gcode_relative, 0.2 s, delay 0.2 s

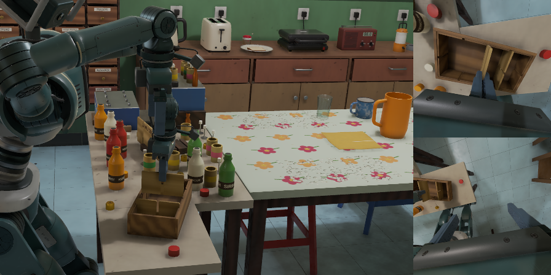R 306 -371 429, 0 0 -100, 0 -100 0, 110. L 375 -7 127, -1 1 -100, -32 -95 0, 4. Base. Camera 157 -1558 838, 20 91 -35, 98 -20 5

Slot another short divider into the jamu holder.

T2 G91 G1 X0.0 Y0.0 Z0.0 A0.0 B0.0 C0.0 S0.0
